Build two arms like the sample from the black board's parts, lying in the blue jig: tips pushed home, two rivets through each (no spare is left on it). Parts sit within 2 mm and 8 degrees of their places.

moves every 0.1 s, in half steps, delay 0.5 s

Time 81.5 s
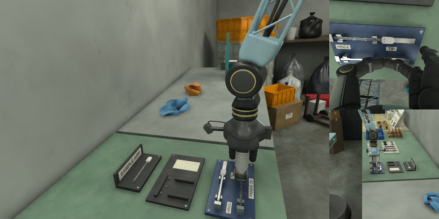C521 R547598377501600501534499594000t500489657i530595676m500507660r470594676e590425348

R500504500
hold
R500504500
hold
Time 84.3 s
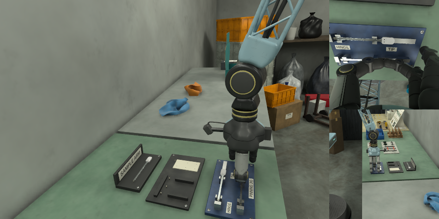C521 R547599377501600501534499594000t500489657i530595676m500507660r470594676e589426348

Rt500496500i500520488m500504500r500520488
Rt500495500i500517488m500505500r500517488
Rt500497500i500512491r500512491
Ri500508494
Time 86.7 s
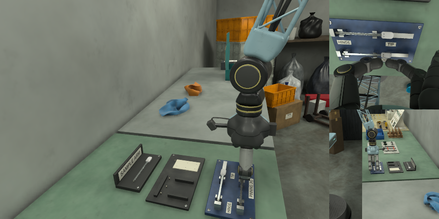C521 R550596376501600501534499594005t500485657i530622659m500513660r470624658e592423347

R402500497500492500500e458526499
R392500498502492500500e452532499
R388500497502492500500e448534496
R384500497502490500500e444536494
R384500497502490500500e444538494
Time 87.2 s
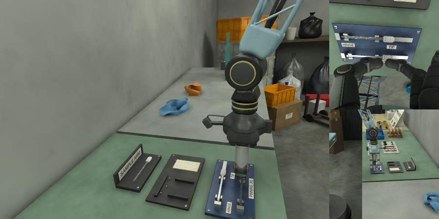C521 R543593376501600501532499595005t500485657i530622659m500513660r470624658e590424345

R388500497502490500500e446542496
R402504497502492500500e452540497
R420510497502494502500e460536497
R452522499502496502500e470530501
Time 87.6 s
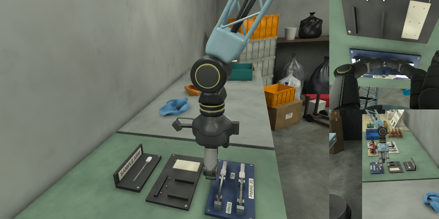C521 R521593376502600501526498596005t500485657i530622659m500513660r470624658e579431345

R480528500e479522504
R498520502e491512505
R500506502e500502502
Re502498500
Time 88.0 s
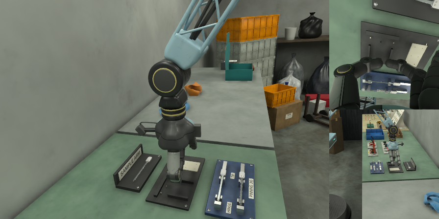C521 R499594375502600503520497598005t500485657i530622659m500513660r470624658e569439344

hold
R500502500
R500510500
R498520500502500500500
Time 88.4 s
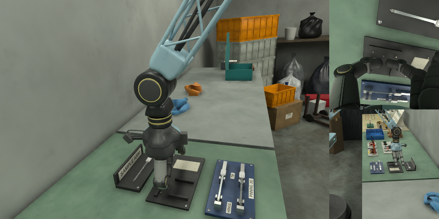C521 R495598375502600503519497598005t500485657i530622659m500513660r470624658e566443345

R498524500
R498520500
R500514500
R500510500
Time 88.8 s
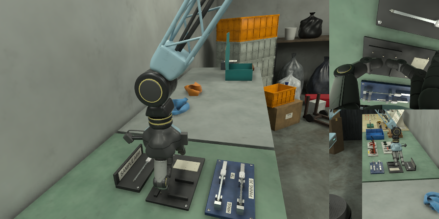C521 R495599375501600503519497598005t500485657i530622659m500513660r470624658e566443345

hold
hold
hold
Rt500503500i500502498m500496500
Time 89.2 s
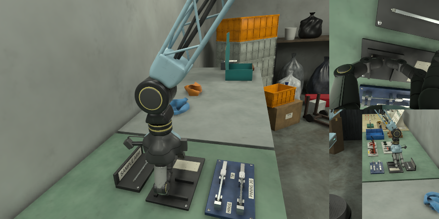C521 R495603375501600504519496598005t500485657i530622659m500513660r470624658e563445345

Rt500505500m500495500
Rm500495500
Rt500504500
R500500502t500501499m500497498
R500498502t500501499i500500499m500495497r500498502
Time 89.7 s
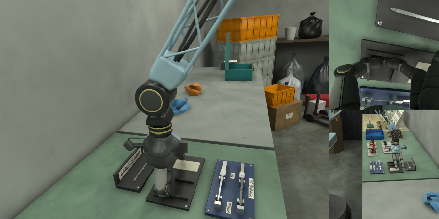C521 R494604375501600504519496598004t500485658i530622659m500512660r470624658e563446345

Rt500502498i500498501r500496504
R500498500t500502499i500496503r500493506
R500496500i500497503m500496498r500492506
R500494500i500498501r500493506
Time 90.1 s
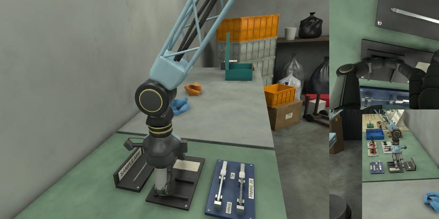C521 R494604375501600504519496598000t500489658i530621660m500508660r470624658e563446345

R500492500i500499501m500495498r500494504
R500490500i500497502r500493505
R500488500i500495503
R500486500i500497502r500495503
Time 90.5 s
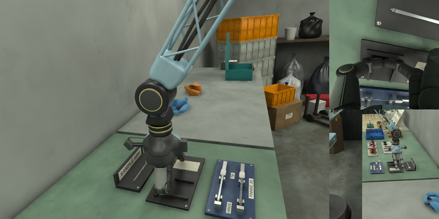C521 R494603375501600504519496598000t500489657i530613667m500508660r470617663e563445345

R500488500i500497502
Ri500496502
Ri500497502r500497502
Ri500498501r500496502
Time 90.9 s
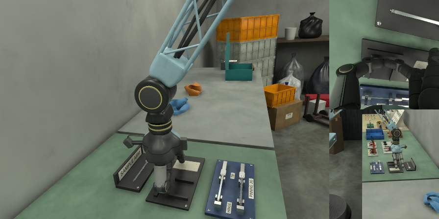C521 R494601375501600504519496598000t500489658i530610669m500508660r470609669e564444345

Ri500497501
R500492500t500503498m500494496
R500482500i500496502r500496502
R512472501i500493503r500495502
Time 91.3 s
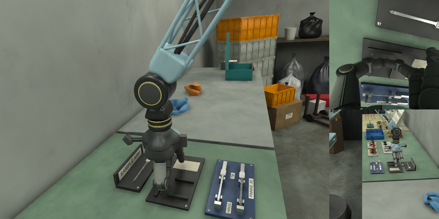C521 R494600375501600504519496598000t500489658i530606671m500508660r470606671e565443344

R532468504i500493503r500495502
R557474509498500502500m500494497r500495502
R579486511i500497501
R595496517496500500500e554466522
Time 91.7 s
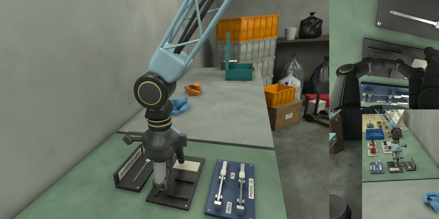C521 R494598375501600504519496598000t500489657i530602673m500507660r470602673e565443344

R599500515i500499501e556468524
R599500515
R595500515498500500500
R585500512496500500500
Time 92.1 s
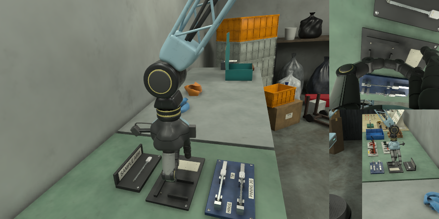C521 R505593377500600503519497598000t500489657i530596675m500507660r470595676e573436344

R575504513
R553508508
R530516503
R512518501
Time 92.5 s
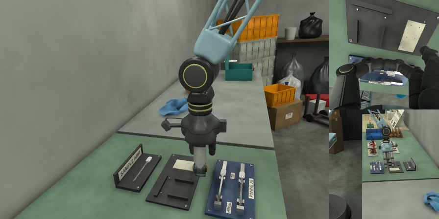C521 R524593380500600502519498598000t500489657i530595676m500507660r470595676e584429348

hold
hold
hold
R500500500
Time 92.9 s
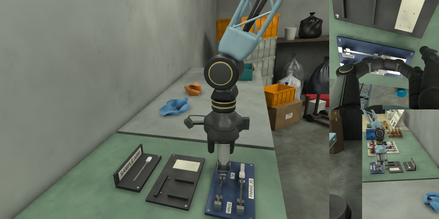C521 R536595381500600500519499598000t500489657i530595676m500507660r470595676e589427351

hold
R502504496
R503506494
R501508494
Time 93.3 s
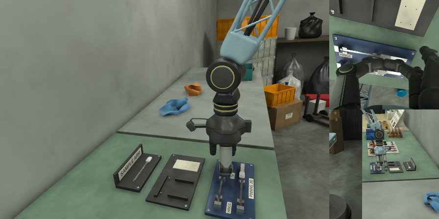C521 R536596382501600500519500598000t500489657i530595676m500507660r470595676e588428351

R500506498
hold
R502502500
R502504498
hold
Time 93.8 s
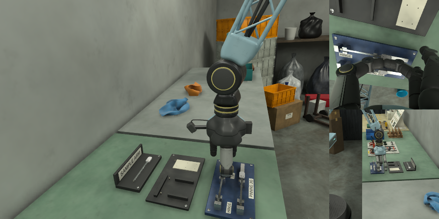C521 R537597381501600500519499598000t500489657i530595676m500507660r470595676e588428351

R500502500t500504498m500493496
Rm500494497
hold
hold
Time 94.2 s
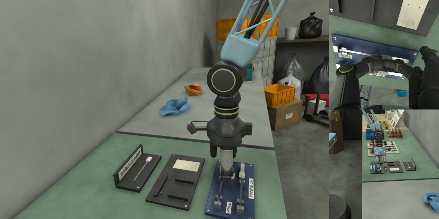C521 R537598381501600500519499598000t500489657i530595676m500507660r470595676e587429352

hold
R502500500
hold
R500502500
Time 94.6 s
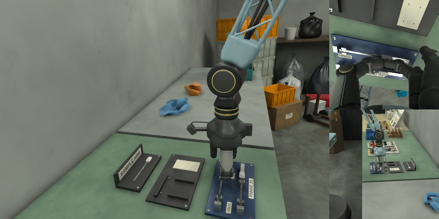C521 R537598381501600500519499598000t500489657i530595676m500507660r470595676e587429352

hold
hold
hold
hold
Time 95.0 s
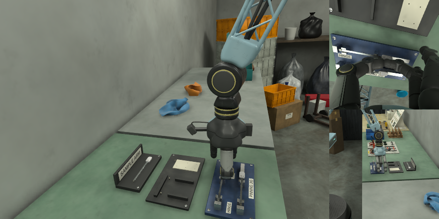C521 R537598381501600500519499598000t500489657i530595676m500507660r470595676e587429352

R500502500
hold
hold
hold
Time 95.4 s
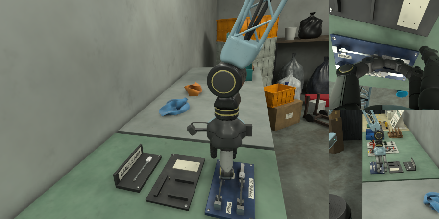C521 R537599381501600500519499598000t500489657i530595676m500507660r470595676e587429352

hold
R500500498
hold
hold
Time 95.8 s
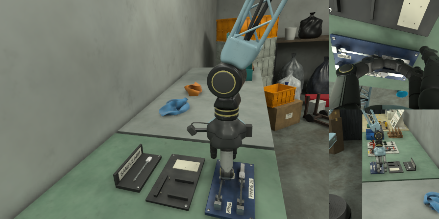C521 R537599381501600500519499598000t500489657i530595676m500507660r470595676e587429352

Rt500503498
hold
hold
Rt500502499i500508496m500496498r500508497
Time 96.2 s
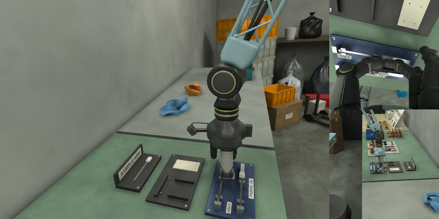C521 R537599381501600500519499598000t500489657i530595676m500507660r470595676e587429352

Rt500498500i500517491m500502499r500517491
Rt500496500i500527483m500505500r500524485
Ri500523484m500505500r500520486
Ri500513490r500514489
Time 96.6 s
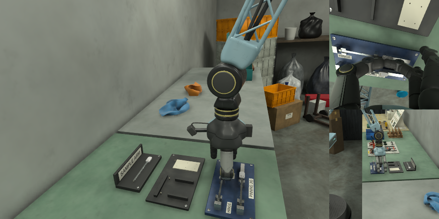C521 R537599380501600500519499598000t500489657i530595676m500507660r470595676e587429352

Ri500505495
R502498504
R501498506i500501499
R503498506
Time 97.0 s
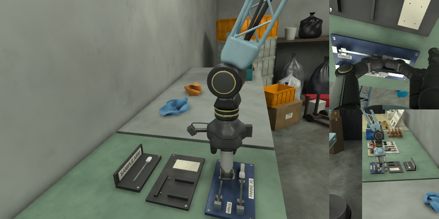C521 R537599380501600500519499598002t500486657i530620661m500511660r470618663e587429352

R502500504
R502500504
hold
R502496502
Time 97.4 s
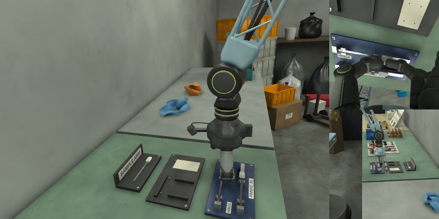C521 R537599381501600500519499598005t500485657i530624657m500513660r470624657e587429352

R500492500
R500488496
R501486494
R501488494
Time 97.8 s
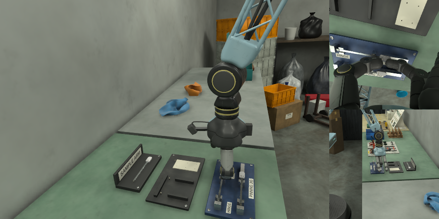C521 R537599382501600500519500598005t500485657i530625657m500513660r470624657e587429352

R501492494
R500496496
hold
hold
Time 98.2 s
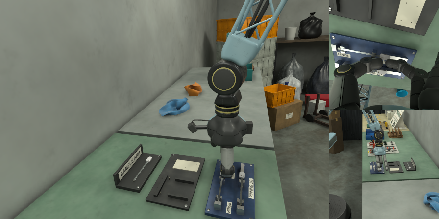C521 R537597381501600500519499598005t500485657i530625657m500513660r470624657e588428351

hold
R492492501500502500500
R480484502
R455486503500504500500
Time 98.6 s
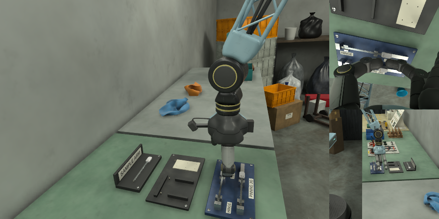C521 R538596381501600500519499598005t500485657i530625657m500513660r470624657e589427350

R431494504500504500500
R407500507502506498500e454530497
R394500508502508498500
R390500508502508500500
R393502506504506500500
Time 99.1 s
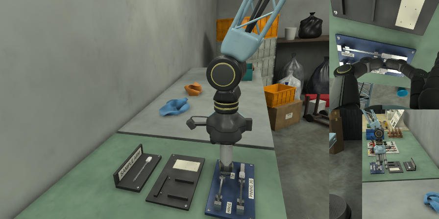C521 R535594381501600500520499598005t500485657i530625657m500513660r470624657e588427349

R407504505504506500500
R423512503
R455520505502504502500
R482526502
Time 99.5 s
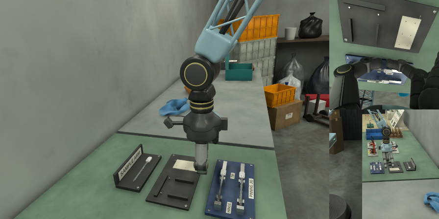C521 R519593382502600501524499597005t500485657i530625657m500513660r470624657e580432349

R498518500
R500508500
hold
hold
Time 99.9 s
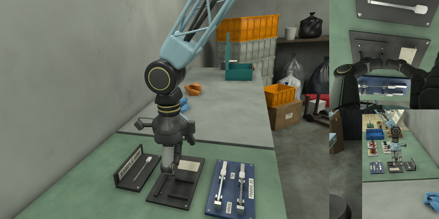C521 R498595383502600503528497596005t500485657i530625657m500513660r470624657e568442347

R500510500500498500500
R500520500
R498524500
R498520502
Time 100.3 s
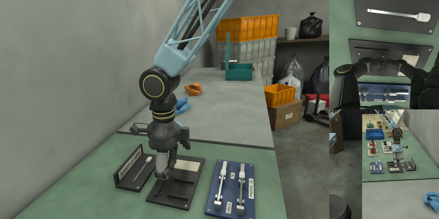C521 R497598384501600503529496596005t500485657i530625657m500513660r470624657e567444348

R500514500
R500510500
hold
hold
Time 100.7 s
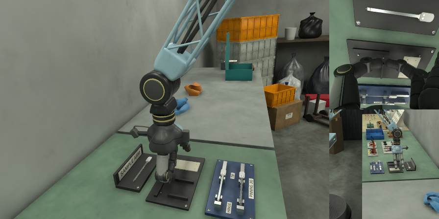C521 R497602384502600503528497596005t500485657i530625657m500513660r470624657e565446348

hold
Rt500503501m500497500
Rt500504501m500495500
Rt500505500m500495500
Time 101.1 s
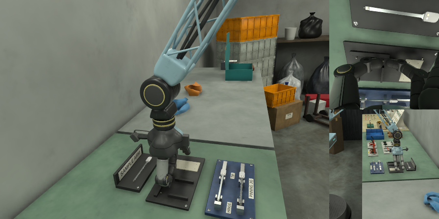C521 R497604384501600503528496596005t500485657i530625657m500513660r470624657e564447349

Rt500502500m500499500
Rt500502499i500498501m500497498r500499501
R500498500t500503498i500495505m500495497r500494505
Ri500493506m500494497r500493506
R500498500t500503498i500492506m500493497r500492506
R500498500t500504498i500492506r500492506
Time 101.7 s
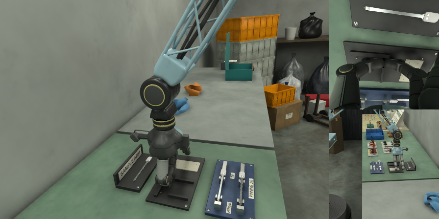C521 R497604384501600503528496596000t500489658i530625657m500509660r470624657e564447349

R500494500i500492506m500493496r500492506
R500492500i500492505r500492505
R500490500i500492505m500493496r500492505
R500488500t500505497i500492505m500492496r500492505
